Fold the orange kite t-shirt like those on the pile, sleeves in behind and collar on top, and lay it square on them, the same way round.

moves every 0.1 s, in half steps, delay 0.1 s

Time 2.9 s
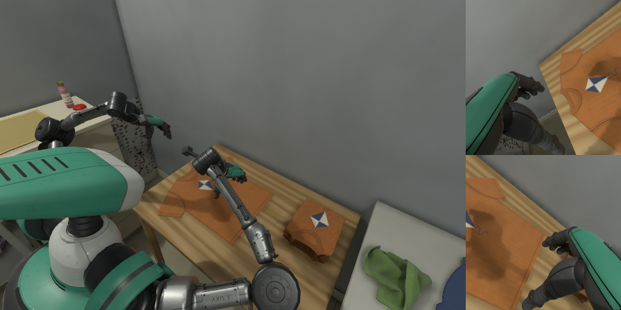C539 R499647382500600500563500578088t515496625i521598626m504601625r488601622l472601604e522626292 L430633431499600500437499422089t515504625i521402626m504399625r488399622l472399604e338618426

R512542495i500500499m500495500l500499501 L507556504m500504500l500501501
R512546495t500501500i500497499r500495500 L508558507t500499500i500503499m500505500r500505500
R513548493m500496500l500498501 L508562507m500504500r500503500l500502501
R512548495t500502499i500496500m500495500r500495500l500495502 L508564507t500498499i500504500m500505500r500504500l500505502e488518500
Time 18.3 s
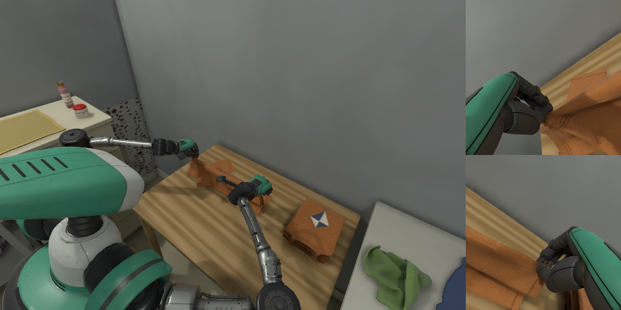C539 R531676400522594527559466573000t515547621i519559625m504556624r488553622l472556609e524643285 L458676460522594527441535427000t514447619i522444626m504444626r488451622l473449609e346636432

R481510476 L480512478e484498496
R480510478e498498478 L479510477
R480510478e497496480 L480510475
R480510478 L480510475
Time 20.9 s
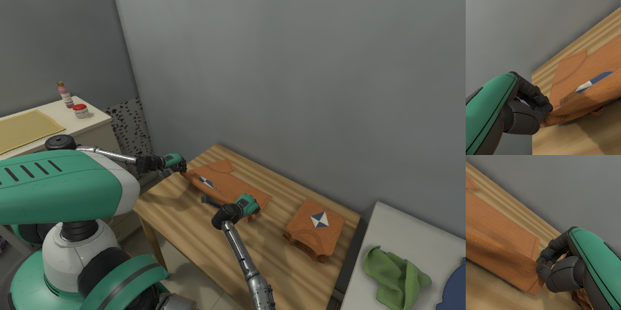C539 R517685383521594526559467573000t515547621i519559625m505556624r488553622l472556609e517645269 L444685442521594525441533426000t514447619i522444626m504444626r488451622l473449609e333638424

R499498497 B459500500
L504504505500500500500 B475500500
L505506507
hold
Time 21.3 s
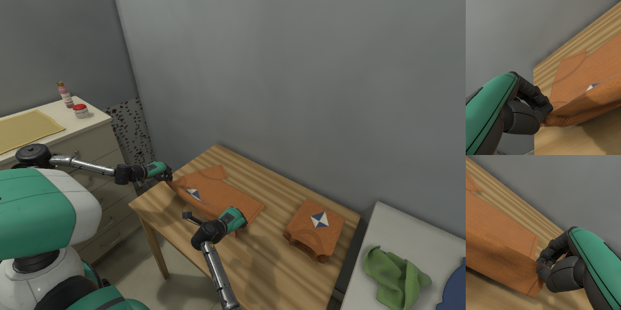C539 R504683367522594527559465573000t515547621i519559625m505556624r488553622l472556609e506644256 L431683427522594527441535427000t514447619i522444626m504444626r488451622l473449609e322638410

hold
hold
hold
hold
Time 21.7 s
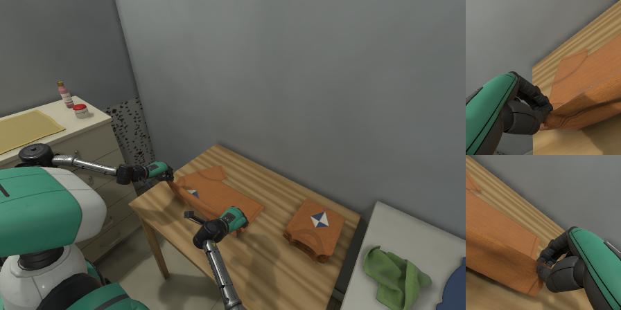C539 R506684369521594526559466573000t515547621i519559625m505556624r488553622l472556609e507645256 L432684429522594526441534427000t514447619i522444626m504444626r488451622l473449609e322639411

hold
hold
hold
hold
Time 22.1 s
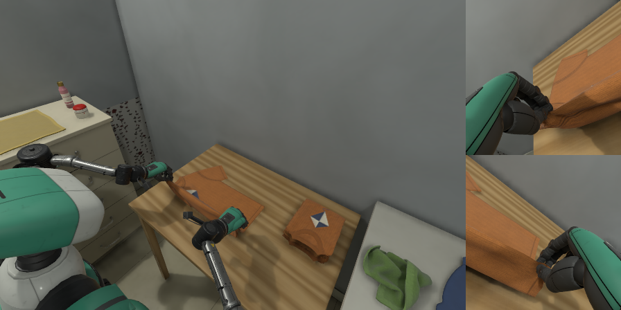C539 R505684369521594526559466573000t515547621i519559625m505556624r488553622l472556609e507645256 L432684428522594526441534427000t514447619i522444626m504444626r488451622l473449609e322639410

hold
R501502498508500493500 L498502499508500493500
R500504496516500488500 L497504501516500488500
R498504495520500484500 L497504498520500484500
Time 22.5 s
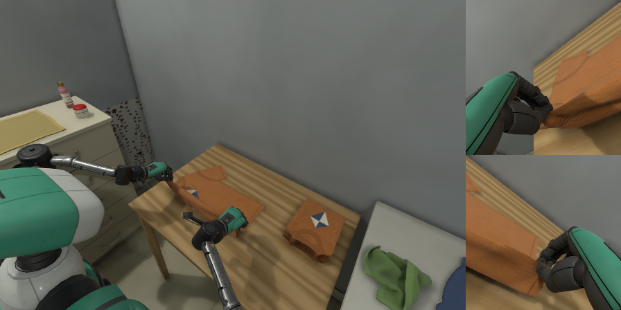C539 R506683369523593529559463572000t515547621i519559625m505556624r488553622l472556609e506645255 L432683428523593528442537428000t514447619i522444626m504444626r488451622l473449609e321639410

R498504495521500482500 L497506498521500482500
R497508496521502482500 L497508498521500482500
R497510496521502482500 L496510495521500482500
R497512496520500484500 L496510495519500483500
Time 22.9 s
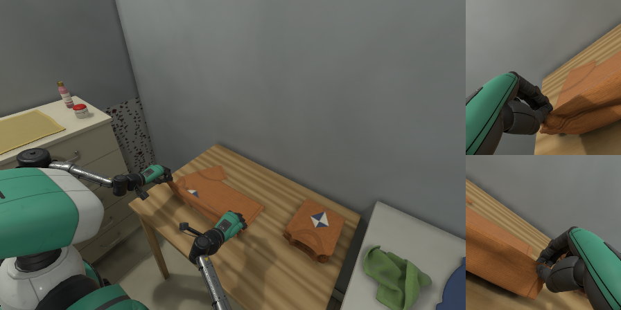C539 R506684368534584542553446565000t516547621i519559625m505556624r488553622l472556609e505648252 L432684428534584542447554435000t514447619i522444626m504444626r488451622l473449609e319643409

R496510495519500486500 L496512495518500485500
R496510495518500485500 L497512496517498486500
R496514495516500488500 L496512495516498488500
R495514493512500491500 L494512494512500491500
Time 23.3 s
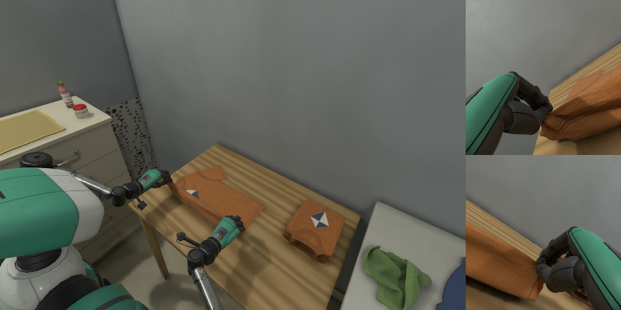C539 R505687368544572554545430556000t516547621i519559625m505556624r488553622l472556609e504652250 L431687427544572554455570444000t514447619i522444626m504444626r488451622l473449609e319648409

R493512492508500493500 L495512493509500491500
R491510491505500496500 L493510492
R493508492 L491510491
R497504494
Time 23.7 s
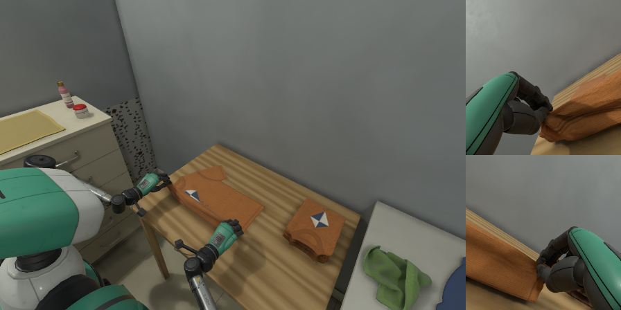C539 R504689366547567558542426552000t516547621i519559625m505556624r488553622l472556609e504654250 L430689426547567558458575448000t514447619i522444626m504444626r488451622l473449609e318650409

hold
R498500499
hold
hold
hold
